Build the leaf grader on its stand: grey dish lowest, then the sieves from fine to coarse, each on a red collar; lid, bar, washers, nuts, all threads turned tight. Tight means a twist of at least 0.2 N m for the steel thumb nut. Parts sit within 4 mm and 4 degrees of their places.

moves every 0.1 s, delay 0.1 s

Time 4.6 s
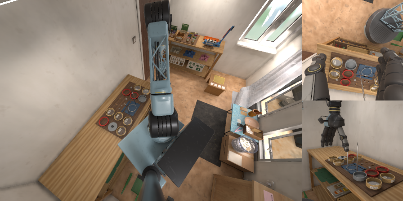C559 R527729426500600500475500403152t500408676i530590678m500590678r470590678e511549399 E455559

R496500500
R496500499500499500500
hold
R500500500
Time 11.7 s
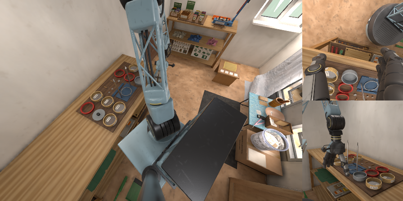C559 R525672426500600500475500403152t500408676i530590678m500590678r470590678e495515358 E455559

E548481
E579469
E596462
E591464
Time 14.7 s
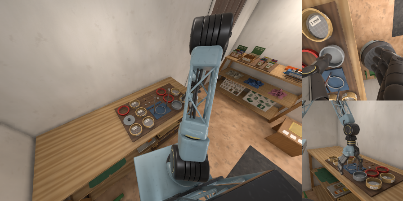C548 R589685412500600499539499408125t500425676i530573678m500573678r470573678e552524354 E483548

R487506513500482500500
R487506512500481500500
R487506513500481501500
R487506513500481501500
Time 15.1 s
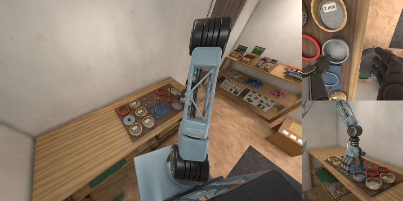C548 R583688418501600499563499423125t500425676i530573678m500573678r470573678e552526357 E483548

R487506513501482500500
R487506513501482500500
R486506513500481500500
R488506512500482500500
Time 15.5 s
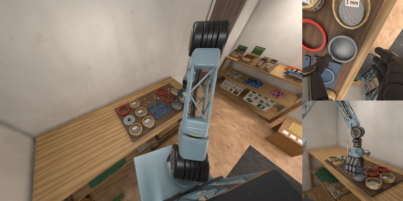C548 R577691424500600500583500444125t500425676i530573678m500573678r470573678e553528360 E483548

R487505512500483500500
R490504510500486500500
R492504507500489501500
R497502503
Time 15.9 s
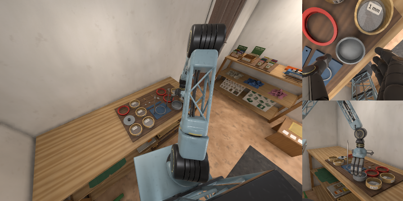C548 R572693429501600499594499466125t500424676i530573678m500573678r470573678e553531363 E483548

R500500501501499500500
hold
hold
R500509499
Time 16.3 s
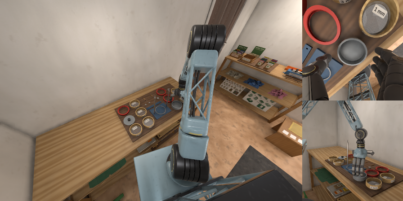C548 R571694430500600500596500471125t500424676i530573678m500573678r470573678e554531363 E483548

R500518498e507510509
R500523499e507513512
R501522499
R500517500
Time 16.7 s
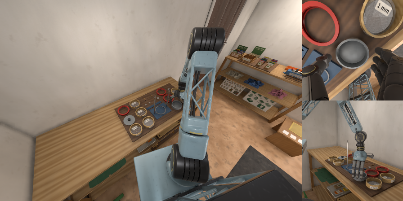C548 R571699429500600500596500471125t500424676i530573678m500573678r470573678e556535366 E483548

R500512499
R500505500
hold
R500500500
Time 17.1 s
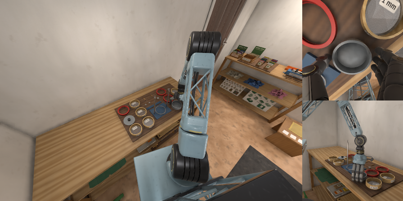C548 R571705429500600500596500471125t500424676i530573678m500573678r470573678e556538370 E483548

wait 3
Rt500505500i500497500m500497500r500497500
Rt500509500i500493500m500493500r500493500
Rt500511500i500490500m500490500r500490500
Rt500510500i500489500m500489500r500489500
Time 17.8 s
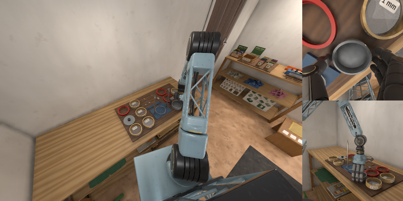C548 R571705429500600500596500471116t500430676i530569678m500569678r470569678e556538370 E483548

Rt500497500i500489500m500489500r500489500
Ri500501500m500499500r500501500
Rt500499501i500501500m500499500r500501500
Rt500506501i500501500m500498500r500501500
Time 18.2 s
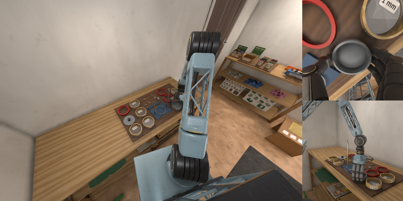C548 R571705429500600500596500471110t500429676i530561678m500562678r470561678e556538370 E483548

Rt500513501i500493500m500493500r500493500
Rt500512500
R500495500500499500500t500511500i500493500m500490500r500493500
R500487500500497500500t500510500i500495500m500488500r500495500
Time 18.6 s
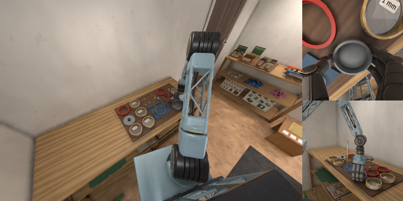C548 R571705429500600500596500471106t500434676i530558678m500563678r470556678e556538370 E483548

R500478500500494500500t500510500i500494500m500487500
R500470500500489500500r500497500
R500468500500485500500t500511500r500498500
R500469500500482500500
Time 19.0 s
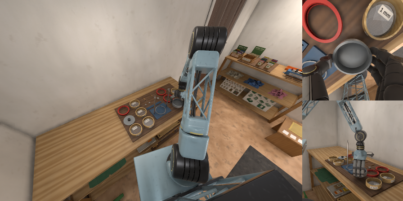C548 R571695429500600500599500483105t500434676i530557678m500562678r470555678e556533364 E483548

R500471499499481500500
R500471500499481500500
R500470500500482500500
R500470500500482501500
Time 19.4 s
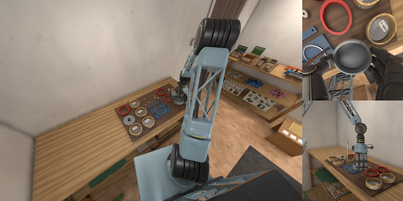C548 R571682429501600500599499512105t500434676i530557678m500562678r470555678e558526356 E483548

R500471500499481501500e510488482
R500471501500481500500
R500471500500482500500
R499470499499481500500
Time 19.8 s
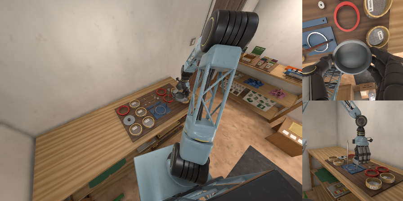C548 R571670429500600500592499540105t500434676i530557678m500562678r470555678e561520348 E483548

R500470500499481500500
R500471501500482501500
R500471500500482501500
R500471500500481500500
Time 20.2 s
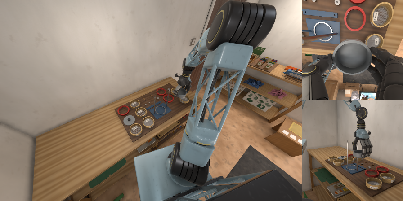C548 R571657429500600500577500564105t500434676i530557678m500562678r470555678e562516340 E483548

R499471499500481500500
R497471499500482500500
R495471498499482500500
R493471498499481500500
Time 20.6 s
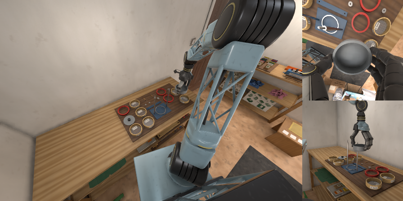C548 R570644429500600501556499583105t500434676i530557678m500562678r470555678e562512333 E483548

R491472498500481500500
R490473496500482500500
R486475495500482501500
R483477494499481501500e498495486
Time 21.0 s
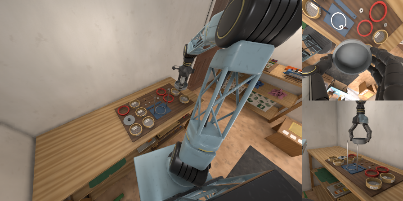C548 R566633427500600500530499595105t500434676i530557678m500562678r470555678e560509326 E483548

R480480494499481500500e497495487
R479483493500482500500
R476486492500482500500
R475489491500481500500
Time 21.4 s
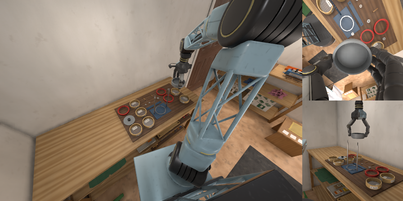C548 R559625425500600500505500600105t500434676i530557678m500562678r470555678e558506320 E483548

R473492491499481500500
R473494491499481500500
R472496492500481501500
R473499491500482501500
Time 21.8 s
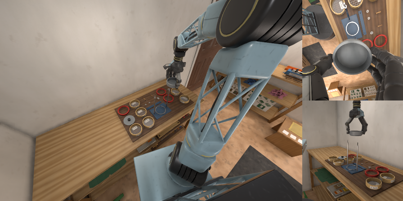C548 R546621420501600500473500596105t500434676i530557678m500562678r470555678e555504316 E483548

R474503491500482500500
R474507491500481500500
R476512492500481501500
R480518493499482501500
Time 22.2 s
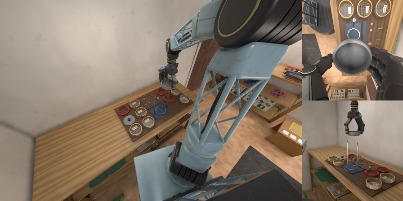C548 R534624416500600500446500584105t500434676i530557678m500562678r470555678e552504314 E483548

R483522495500482500500
R487524496500481500500
R490526496500481500500
R493530497500482500500e510507517
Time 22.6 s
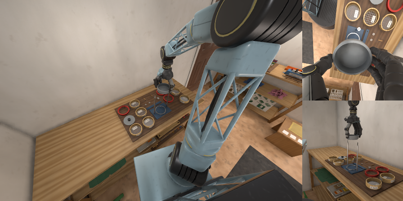C548 R528633414500600500425500566105t500434676i530557678m500562678r470555678e553505318 E483548

R495537498500484500500
R498546499500489501500
R499552500500494501500
R500554500
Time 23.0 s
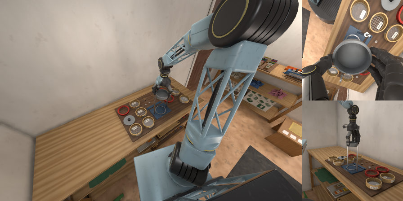C548 R526651413500600499413500549105t500434676i530557678m500562678r470555678e557509328 E483548

R500554500501499500500
R501554499
R500553500
R500551500
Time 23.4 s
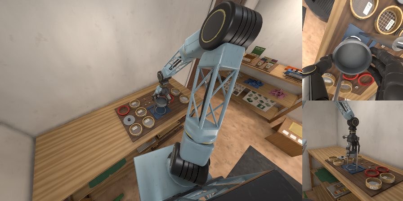C548 R526672413500600499412500548105t500434676i530557678m500562678r470555678e559517344 E483548

R500543500
R501530499
R501517499
R501506500
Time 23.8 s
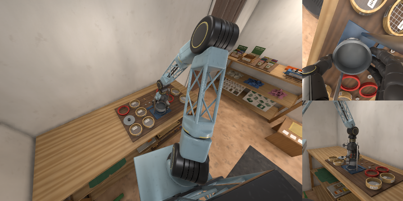C548 R526692413500600500412500548105t500434676i530557678m500562678r470555678e557526357 E483548

hold
hold
hold
R500505500
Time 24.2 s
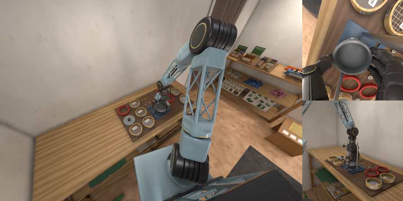C548 R526693413500600500412500548105t500434676i530557678m500562678r470555678e556527358 E483548

R500511501
R500515502
R500514502
R500513500
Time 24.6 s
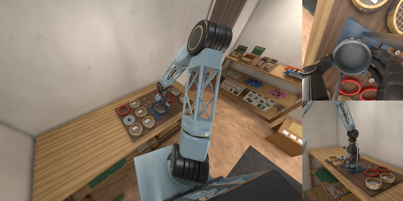C548 R526698414500600500412500548105t500434676i530557678m500562678r470555678e556530361 E483548

R500511500500500499500e499507508
R501508500e499505506
R501505500
hold
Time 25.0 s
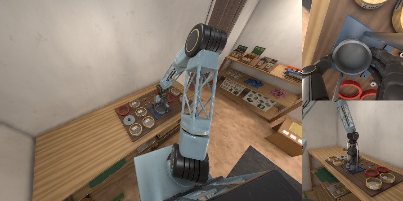C548 R526702414500600500412500548105t500434676i530557678m500562678r470555678e555533364 E483548

hold
R500503500t500506501i500498500m500494501r500499500
Rt500501500i500500501m500500501r500501500
Rt500499500i500501500m500501500
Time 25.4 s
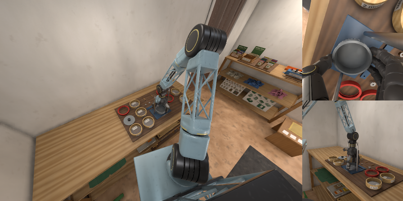C548 R526703414500600500412500548106t500433676i530557678m500562678r470555678e555533365 E483548

Ri500501500r500501500
Rt500499500i500501500m500501500r500501500
R500498499t500499500i500501500m500501500r500502500
R500488499t500495500i500505500m500505500r500506500
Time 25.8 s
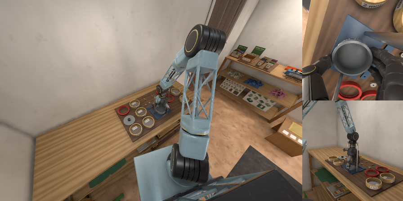C548 R526703414500600500412500548109t500432676i530558678m500564678r470556678e555533365 E483548

R500475500t500494500i500510500m500507500r500512500
R500460500t500492500i500513500m500509500r500515500
R500450500t500490500i500513500m500510500r500515500
R500445500i500511500m500510500r500512500
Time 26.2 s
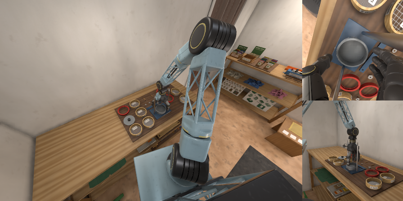C548 R526690414501600500412500548123t500425676i530569679m500572678r470569678e556527358 E483548

R500444500t500495500m500506500
R499444500t500499500m500501500
R499444500m500499500
R495444500
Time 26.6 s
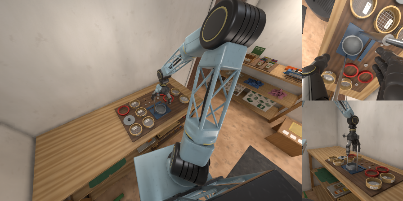C548 R526666414501600501412500548136t500420676i530577679m500579678r470578679e558516341 E483548

R489445501499500501500e496484468
R479450500e493488474
R470456501499499500500e489491482
R458466500e487495492
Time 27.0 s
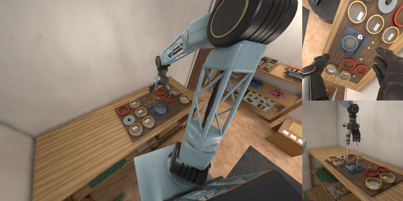C548 R521646414500600500412500548135t500420676i530578679m500578678r470578679e555508327 E483548

R450477500500499500500
R446488501500498500500
R444496501
R444500501500498501500
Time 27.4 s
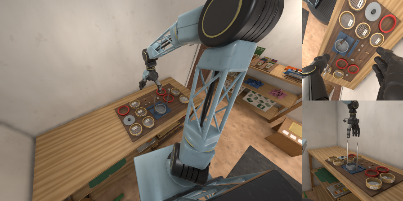C548 R498635414501600500411501545135t500420676i530578679m500578678r470578679e549508326 E483548

R444502500500498501500
R444502499500498501500
R444503500500498500500
R445503500500498500500
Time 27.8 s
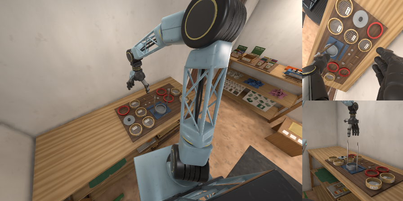C548 R473635414500600500410500543135t500420676i530578679m500578678r470578679e541511335 E483548

R444503500e479515524
R445507500500498501500
R447513500
R450522500501498501500
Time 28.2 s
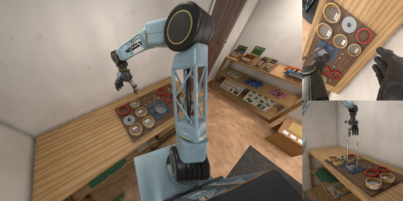C548 R449638413501600499409501541135t500420676i530578679m500578678r470578679e531518346 E483548

R455531500
R465541500
R475548500500499501500
R486553500
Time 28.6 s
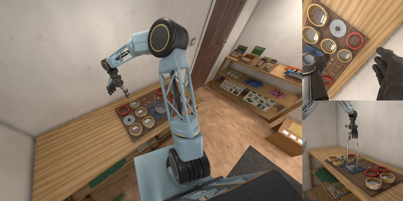C548 R432653413501600499408501539135t500420676i530578679m500578678r470578679e518528356 E483548

R494555500e487523520
R499556500e489523520
R502556500e488523519
R502554500501500500500e487523517
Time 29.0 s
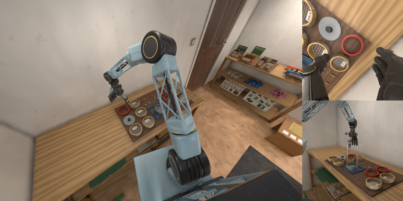C548 R428676413500600499408501539135t500420676i530578679m500578678r470578679e511539366 E483548

R501549499e488523515
R501537500
R502525500
R501512500
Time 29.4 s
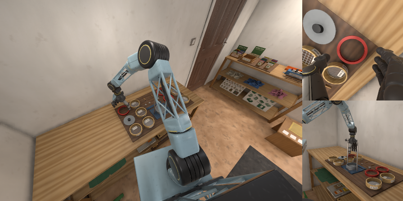C548 R429695413500600499408501539135t500420676i530578679m500578678r470578679e505549372 E483548

hold
hold
hold
hold
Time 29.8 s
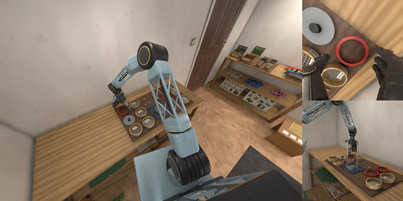C548 R429697413500600500408500539135t500420676i530578679m500578678r470578679e504550373 E483548

hold
R501508499
R501516499
R500520499
R500519500
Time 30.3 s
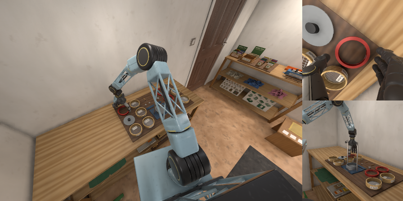C548 R429701413500600500408500539135t500420676i530578679m500578678r470578679e503552374 E483548

R501515500
R501510500
R500504499
hold
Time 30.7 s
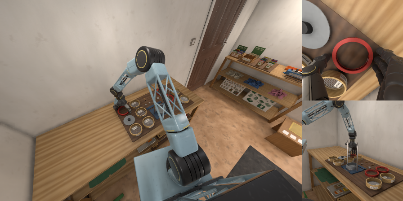C548 R429708413500600500408500539135t500420676i530578679m500578678r470578679e501556376 E483548

R500500500
hold
Rt500502500m500498500r500499499
Rt500506500i500496499m500495500r500496499
Rt500509500i500493499m500492500r500493499
Rt500511500i500490499m500490500r500491500
Rt500509500i500490500m500489500r500490500
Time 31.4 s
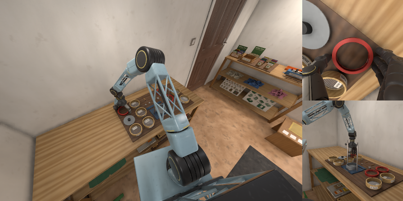C548 R429708413500600500408500539126t500424676i530574678m500574678r470574678e501556376 E483548

Rt500507500i500489500m500488500r500489500
Rt500494500i500494500m500500501r500494500
Ri500494500r500494500
Rt500502501i500500501m500497501r500499501
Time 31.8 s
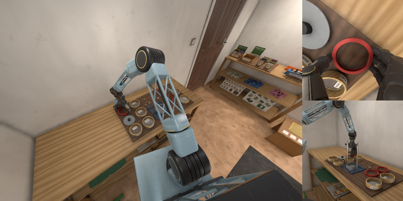C548 R429708413500600500408500539118t500428675i530563678m500568678r470562678e501556376 E483548

Rt500510501i500496500m500493500r500496500
R500500500t500515501i500495500m500490500r500495500
Ri500493500r500494500
R500499500t500513501i500493500m500490500r500493500
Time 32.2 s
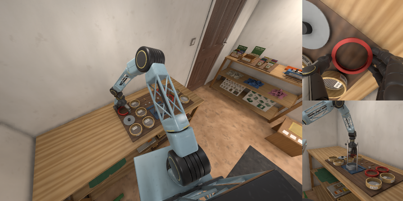C548 R429708413500600500408500539116t500428676i530561678m500567678r470560678e501556376 E483548

R500492500
R500483500
R500470500
R501460500
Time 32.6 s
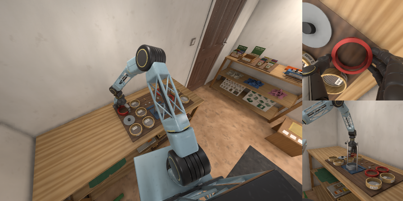C548 R429703413500600500408500539116t500427676i530560678m500566678r470559678e502554375 E483548

R501452500
R502448500e518475485
R505446500e521474484
R510447500
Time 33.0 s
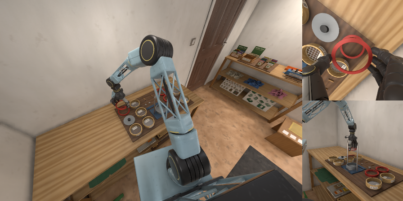C548 R430682413500600500408500539116t500427676i530560678m500566678r470559678e508543369 E483548

R517449500
R524452501499501500500
R532457500
R538462500500501500500
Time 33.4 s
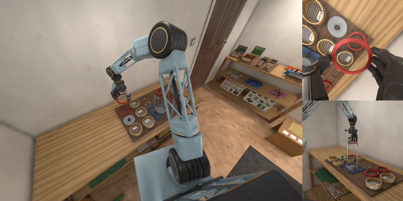C548 R438660413500600500408500539116t500427676i530560678m500566678r470559678e518531360 E483548

R543468500500502500500
R547473500
R550477501499502499500e530482479
R551479501e528484478
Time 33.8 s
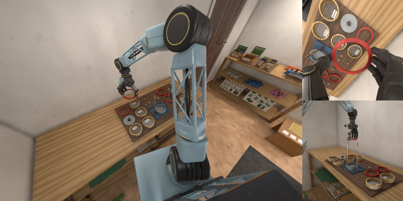C548 R457647413499600501409499541116t500427676i530560678m500566678r470559678e531520348 E483548

R551481501499502499500
R550481500
R550480500499502500500
R551480500
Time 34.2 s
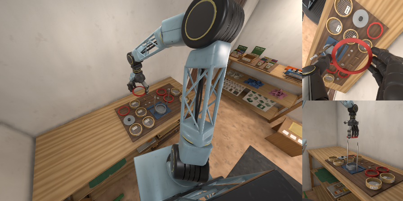C548 R476639413500600500410500543116t500427676i530560678m500566678r470559678e542512337 E483548

R551481500
R550481500500502499500
R551485500
R552491500500502499500
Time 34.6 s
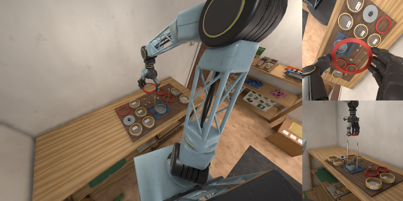C548 R501630413500600501411499546116t500427676i530560678m500566678r470559678e548507324 E483548

R551505501
R546520501499502500500
R534535500e516506514
R521546500e515510523
